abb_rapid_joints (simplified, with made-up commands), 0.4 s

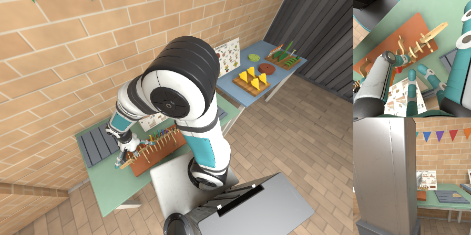R joints -44 13 132 1 34 32, 333 269 218, -1 1 -100, 98 20 0, 23, tips 0 -20 146, 112 -37 129, 12 16 146, -11 16 147, -105 -34 136. Torso joints 759. Base. Camera 6 160 913, 51 -23 -83, -41 -91 0
MoveAbsJ [-44.1,13.2,132.1,1.0,34.5,31.6], v10, fine, tool0;
g_MoveTo 22.9;
Set_thumb [0.0,-19.6,146.2];
Set_index [112.4,-36.7,129.0];
Set_middle [11.7,15.5,146.5];
Set_ring [-11.4,15.6,146.8];
Set_little [-105.3,-33.9,135.9];
Set_torso [758.8];
Set_base [0.0,0.0,0.0];

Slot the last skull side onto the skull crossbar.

MoveAbsJ [-26.3,-3.3,137.5,0.4,46.2,13.8], v400, fine, tool0;
Set_thumb [0.0,-19.2,146.0];
Set_index [111.7,-36.4,129.5];
Set_middle [11.8,15.5,146.4];
Set_ring [-11.5,15.8,146.8];
Set_little [-111.4,-35.8,131.2];
